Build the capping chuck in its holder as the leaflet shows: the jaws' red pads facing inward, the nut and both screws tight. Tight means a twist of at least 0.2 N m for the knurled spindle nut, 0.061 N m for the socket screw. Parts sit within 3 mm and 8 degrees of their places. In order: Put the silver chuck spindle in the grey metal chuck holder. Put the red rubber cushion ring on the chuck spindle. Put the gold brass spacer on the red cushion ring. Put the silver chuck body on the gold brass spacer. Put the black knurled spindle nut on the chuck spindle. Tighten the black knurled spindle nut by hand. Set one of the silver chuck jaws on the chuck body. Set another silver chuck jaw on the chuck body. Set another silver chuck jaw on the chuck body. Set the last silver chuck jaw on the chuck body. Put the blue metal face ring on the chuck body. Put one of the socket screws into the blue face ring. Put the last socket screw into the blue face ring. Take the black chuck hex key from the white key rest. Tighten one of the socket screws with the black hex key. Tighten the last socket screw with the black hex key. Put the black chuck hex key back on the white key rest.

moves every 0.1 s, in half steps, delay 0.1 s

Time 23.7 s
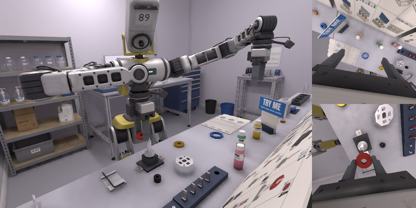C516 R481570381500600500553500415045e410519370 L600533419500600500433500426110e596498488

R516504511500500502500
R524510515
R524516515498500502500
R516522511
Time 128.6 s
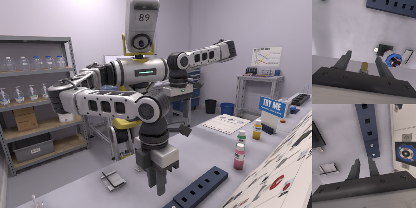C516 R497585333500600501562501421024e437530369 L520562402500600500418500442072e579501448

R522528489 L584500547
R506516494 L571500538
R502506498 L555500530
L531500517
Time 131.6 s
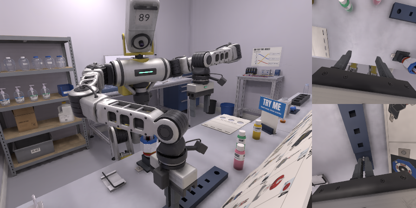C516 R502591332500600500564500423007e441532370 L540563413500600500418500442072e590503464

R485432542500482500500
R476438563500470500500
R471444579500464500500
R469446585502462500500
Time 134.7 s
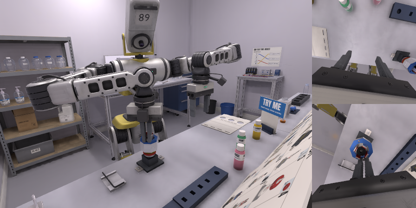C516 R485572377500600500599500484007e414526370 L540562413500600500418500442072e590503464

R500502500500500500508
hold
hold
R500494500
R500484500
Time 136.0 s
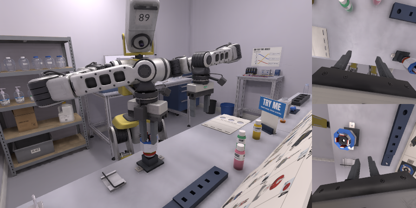C516 R489568360500600501579501438024e418524369 L540563413500600500418500442072e590503464

R515542422500568500500e524514499
R515542422500568500500e530514499
R515542420498568500500
R517542421498566500500
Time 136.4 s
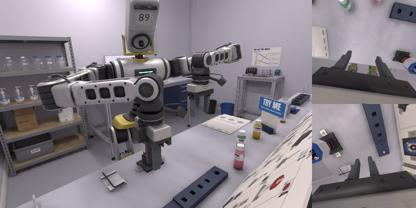C516 R491576346500600501544501410024e423526368 L540563413500600500418500442072e590503464

R514544426498562500500
R512542436498554500500
R510538454498540498500
R507532476498522498500
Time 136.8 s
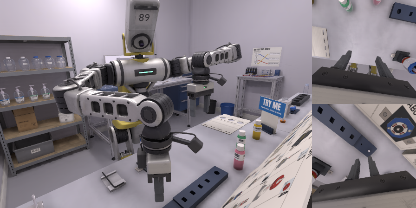C516 R494586329499600501495501400024e436530369 L540562413500600500418500442072e590503464

R502522490498508500500
hold
hold
hold
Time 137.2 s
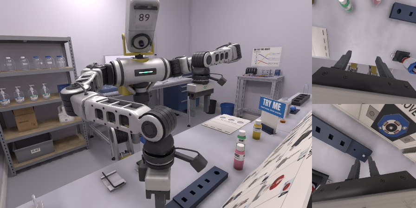C516 R495590327500600500489500401024e437531369 L540563413500600500418500442072e590503464

hold
hold
R500506500
R500514500
R500522500
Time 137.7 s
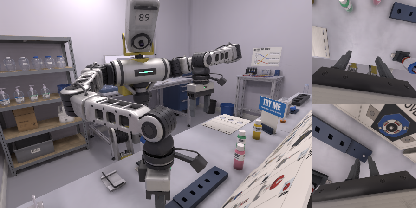C516 R495591327500600500489500401024e437531369 L540563413500600500418500442072e590503464

R500524500
R500522498
R500516498
R500508500
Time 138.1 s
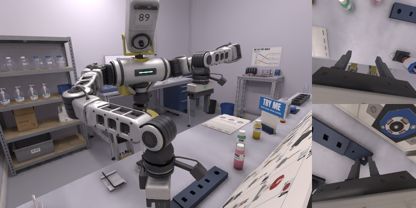C516 R495595327500600500489500401024e437533370 L540563413500600500418500442072e590503464

hold
R500500500
R500500500500502500476
hold
R500500500500500500500
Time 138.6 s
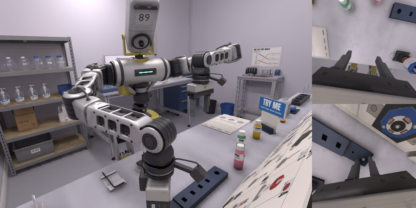C516 R495596327500600500488500401007e438534370 L540563413500600500418500442072e590503464

hold
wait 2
R500490500
R500474502
R500450512500508500500
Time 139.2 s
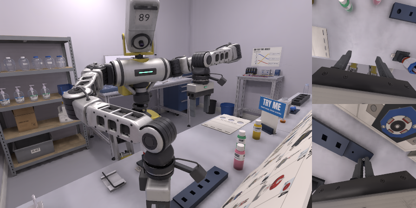C516 R495594327500600500489500401007e437533370 L540563413500600500418500442072e590503464

R497436528500520500500
R494434554500538500500
R489440578502556500500
R489444592502566500500
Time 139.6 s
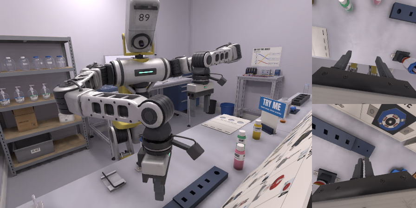C516 R494581335500600499468499405007e428528369 L540563413500600500418500442072e590503464

R489448598502570500500
R491448600502570500500
R491448600502570500500
R491450600502572500500
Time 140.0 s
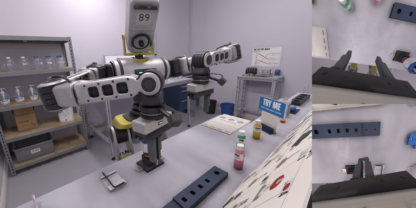C516 R492571353500600499430500428007e422526369 L540563413500600500418500442072e590503464

R489454598502572500500e488470500
R489466600502572500500e494462500 Le500502500
R491484602502572500500e500474500 Le500494502
R491506592502566500500
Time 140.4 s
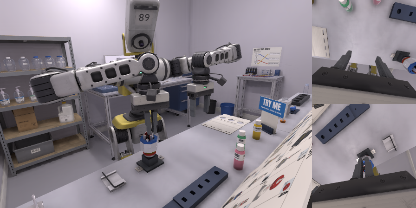C516 R489561378500600499402500481007e419519369 L540563413500600500418500442072e590503464

R493524576504554500500
R496534550504536500500
R499532524502518500500
R500520508
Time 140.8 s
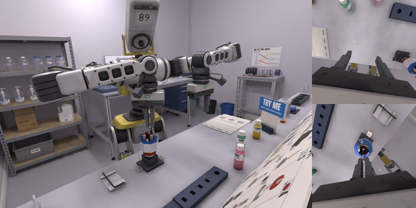C516 R488565391500600500401500514007e420521369 L540562413500600500418500442072e590503464

R500508502
hold
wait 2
R500502500
R500504500500500502500
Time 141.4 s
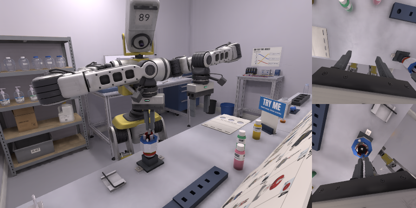C516 R488568392500600500401500516007e420522369 L540563413500600500418500442072e590503464

R500506500
R500508500498498504500
R500510500
R500510500
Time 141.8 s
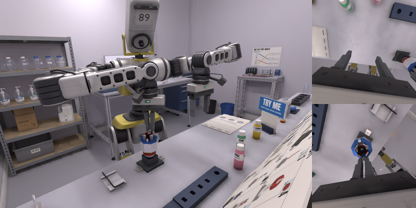C516 R488569392498600499401498515007e421523368 L540563413500600500418500442072e590503464

R500510500
R500510500
R500510500
hold
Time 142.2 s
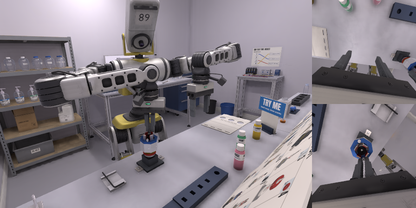C516 R488571392498600499401498515007e421524368 L540562413500600500418500442072e590503464

R500504500
hold
hold
R500500500
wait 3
R500500500500500500510
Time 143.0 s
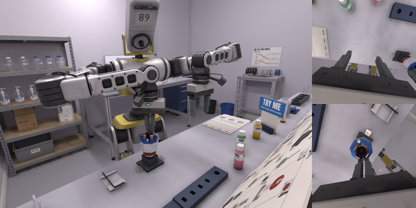C516 R488572392498600499401498515007e421524368 L540563413500600500418500442072e590503464

R500500500500500500508
hold
hold
R500498500
R500490500
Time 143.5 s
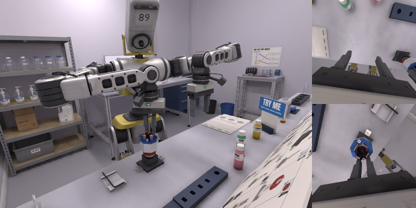C516 R488572392498600499401498515015e421524368 L540562413500600500418500442072e590503464

R496478496500498500500
R488462490500492500500
R475458479502484500500
R451472462502468500500
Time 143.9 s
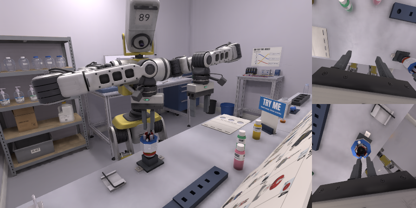C516 R485565390498600500400498509015e418521369 L540562413500600500418500442072e590503464

R434490448500456498507
R426510443500452498500
R428528446500452500500
R434548450500454500500
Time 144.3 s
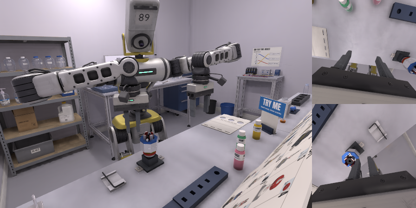C516 R472565380500600500402499480022e404522372 L540562413500600500418500442072e590503464

R440562452500458500500
R442570454500460500500
R443570456500462500500
R451566462500468500500
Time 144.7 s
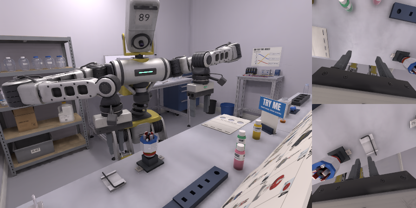C516 R459579369500600500413500450022e389526379 L540562413500600500418500442072e590503464

R463558471498476500500
R479544483498484500500
R490528494
R498512498
